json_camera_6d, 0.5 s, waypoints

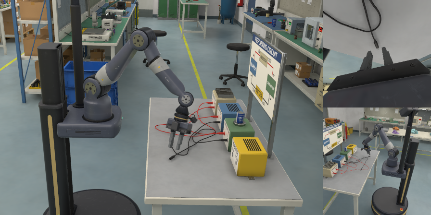R 58 179 1718, -24 97 5, 82 23 -53, 30. Base. Camera 853, 3 -93 -37
{"arm": {"position": [0.058, 0.179, 1.718], "rotation": [0.527, 0.088, 0.845, 0.815, 0.227, -0.532], "gripper": 0.030}, "base": [0.000, 0.000, 0.000]}

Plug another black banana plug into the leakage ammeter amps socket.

{"arm": {"position": [0.051, 0.224, 1.728], "rotation": [0.536, 0.091, 0.840, 0.809, 0.231, -0.541], "gripper": 0.030}, "base": [0.000, 0.000, 0.000]}
